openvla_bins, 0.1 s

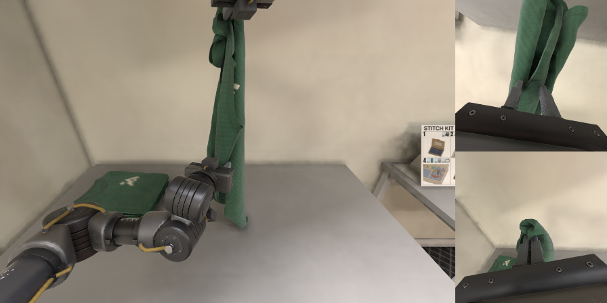R 4 -304 432, -25 -20 95, 97 -13 23, 3. L -20 39 570, 25 -24 94, -97 -13 23, 34. Base. Head 0 30. Camera 662, 0 -87 -50

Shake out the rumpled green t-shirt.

128 128 128 128 128 128 0 130 128 127 127 124 126 79 128 128 128 128 128
